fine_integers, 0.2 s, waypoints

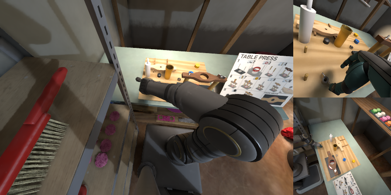R 381 160 872, 18 17 -97, 69 -73 0, 30, tips 13 10 104, 13 69 105, 5 36 63. Base. Camera 6 168 1393, 51 6 -86, 12 -99 0
38145,15993,87186,-28179,-11171,-3506,3032,1290,982,10443,1266,6910,10527,488,3638,6257,0,0,0

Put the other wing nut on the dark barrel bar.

37851,17365,85155,-27991,-11410,-3634,3040,1257,944,10452,1216,6944,10537,486,3639,6268,-6,11,1
